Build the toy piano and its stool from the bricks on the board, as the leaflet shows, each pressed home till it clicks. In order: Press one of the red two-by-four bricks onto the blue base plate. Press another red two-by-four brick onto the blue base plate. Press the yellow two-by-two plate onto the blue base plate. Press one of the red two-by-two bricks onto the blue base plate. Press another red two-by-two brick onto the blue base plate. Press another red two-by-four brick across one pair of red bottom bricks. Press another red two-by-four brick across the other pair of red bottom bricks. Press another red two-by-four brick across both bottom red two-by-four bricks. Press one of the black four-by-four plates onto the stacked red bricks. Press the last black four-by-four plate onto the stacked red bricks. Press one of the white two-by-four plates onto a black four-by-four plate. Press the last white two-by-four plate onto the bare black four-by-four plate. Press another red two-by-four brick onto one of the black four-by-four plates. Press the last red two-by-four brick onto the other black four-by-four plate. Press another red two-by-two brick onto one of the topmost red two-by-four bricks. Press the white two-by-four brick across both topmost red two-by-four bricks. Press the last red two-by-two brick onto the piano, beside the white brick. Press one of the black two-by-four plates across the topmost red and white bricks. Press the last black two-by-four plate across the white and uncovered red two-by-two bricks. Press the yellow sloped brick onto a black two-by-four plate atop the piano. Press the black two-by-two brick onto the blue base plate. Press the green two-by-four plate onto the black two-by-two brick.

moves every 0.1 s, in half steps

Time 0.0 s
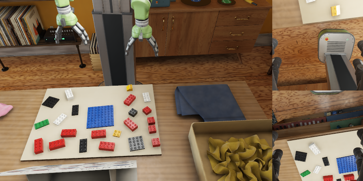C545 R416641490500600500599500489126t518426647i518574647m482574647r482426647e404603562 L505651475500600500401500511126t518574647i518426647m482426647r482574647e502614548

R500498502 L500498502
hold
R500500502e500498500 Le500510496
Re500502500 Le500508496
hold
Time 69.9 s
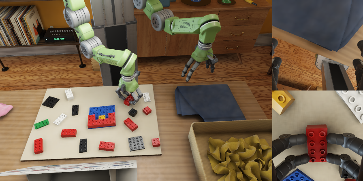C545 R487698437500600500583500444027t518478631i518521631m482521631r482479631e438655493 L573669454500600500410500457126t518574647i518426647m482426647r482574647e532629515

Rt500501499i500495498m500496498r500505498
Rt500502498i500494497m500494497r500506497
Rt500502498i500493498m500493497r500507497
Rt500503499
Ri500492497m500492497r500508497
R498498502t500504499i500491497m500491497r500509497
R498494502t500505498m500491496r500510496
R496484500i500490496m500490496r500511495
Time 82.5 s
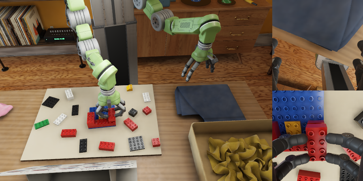C545 R468689406500600500599500511026t518478631i518520631m482520631r482479631e439646475 L573669454500600500410500457126t518574647i518426647m482426647r482574647e532629515

R496508498
R498506500
R498506502
R498508502
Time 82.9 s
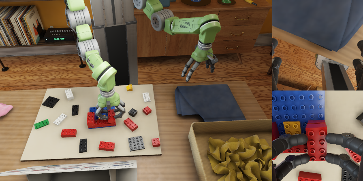C545 R468691406500600499600500510026t518478631i518520631m482520631r482479631e439647475 L573669454500600500410500457126t518574647i518426647m482426647r482574647e532629515

R498514504
R498524504
R498534504504500502500i500492497m500491496
R497540506t500506498i500490496m500490495r500511496
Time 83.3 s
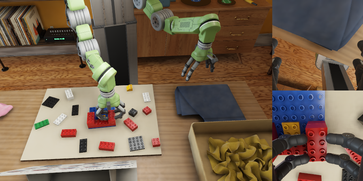C545 R468692406500600499600500510026t518478630i518520630m482520630r482478630e439647475 L573669454500600500410500457126t518574647i518426647m482426647r482574647e532629515

R497536506500498500500t500507498i500488496m500488495r500513495
R497534508498500500500t500509497i500485494m500485494r500516494
R497534508500500500500t500510497i500484494m500484493r500518493
hold
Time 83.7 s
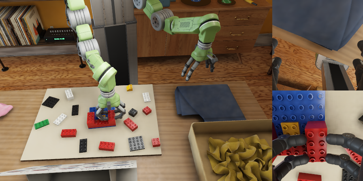C545 R468693405501600496599500510027t518477628i518520628m482520629r482478629e438648476 L573669454500600500410500457126t518574647i518426647m482426647r482574647e532629515

hold
R496516504504500502500t500508498i500487496m500487495r500514495
R498502502506500501500t500503500i500495499m500495499r500505499
R498500502t500499500i500500499m500501500r500499500
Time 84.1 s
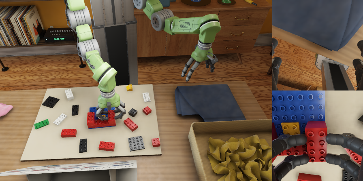C545 R468692406500600498600500510026t518477629i518520629m482520630r482478630e439647476 L573669454500600500410500457126t518574647i518426647m482426647r482574647e532629515

R498500502t500498499i500501500
R498500502t500497500i500502500m500503500r500498500
R498498502t500497499i500503500m500503500r500497500
R498492502t500496500i500506500m500507500r500495500
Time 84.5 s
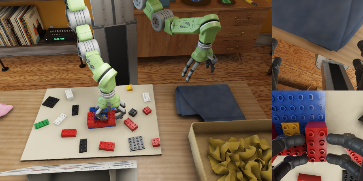C545 R468692405500600499599500510031t518475629i518521629m482522630r482476629e439647476 L573669454500600500410500457126t518574647i518426647m482426647r482574647e532629515

R500486502t500497501i500506501m500506501r500495501
R504480500500496500500t500498502i500505502m500505501
R512474497500490500500
R529474493500478500500i500502501
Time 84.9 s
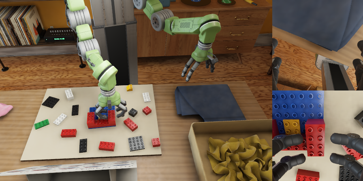C545 R468689405500600499599500512039t518472630i518527630m482528630r482472630e439646474 L573669454500600500410500457126t518574647i518426647m482426647r482574647e532629515

R547480487502462500500m500501500
R559490484502448500500
R563500482500440500500i500501500
R559510484500446500500
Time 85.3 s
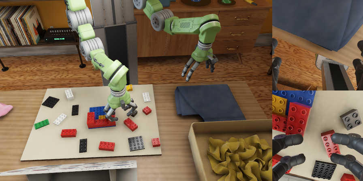C545 R481686402500600500588500547041t518472630i518528631m482529630r482472630e446641468 L573669454500600500410500457126t518574647i518426647m482426647r482574647e532629515

R549516487500456500500
R535516490498470498500
R522510496498484498500
R508504499
